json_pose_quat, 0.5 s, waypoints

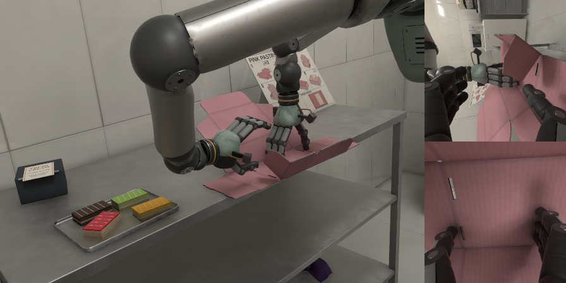R 496 -39 818, 0 0 -100, 3 100 0, 124, tips 0 -72 145, 23 70 147, 0 70 147, -23 70 146. L 448 157 904, -1 -99 -17, 12 16 -98, 89, tips 0 54 145, 23 -53 147, 0 -53 147, -23 -53 147. Base. Camera -222 851 1214, 74 -61 -29, -66 -75 -10
{"right": {"position": [0.496, -0.039, 0.818], "rotation": [0.001, 0.016, 1.000, 0.002], "gripper": 0.124, "thumb": [0.000, -0.072, 0.145], "index": [0.023, 0.070, 0.147], "middle": [0.000, 0.070, 0.147], "ring": [-0.023, 0.070, 0.146]}, "left": {"position": [0.448, 0.157, 0.904], "rotation": [0.034, 0.050, 0.762, -0.645], "gripper": 0.089, "thumb": [0.000, 0.054, 0.145], "index": [0.023, -0.053, 0.147], "middle": [0.000, -0.053, 0.147], "ring": [-0.023, -0.053, 0.147]}, "base": [0.000, 0.000, 0.000]}

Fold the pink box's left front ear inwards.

{"right": {"position": [0.494, -0.040, 0.812], "rotation": [0.000, 0.012, 1.000, -0.006], "gripper": 0.122, "thumb": [0.000, -0.069, 0.146], "index": [0.023, 0.067, 0.148], "middle": [0.000, 0.070, 0.146], "ring": [-0.023, 0.070, 0.147]}, "left": {"position": [0.543, 0.190, 0.873], "rotation": [0.099, 0.172, 0.746, -0.635], "gripper": 0.090}}
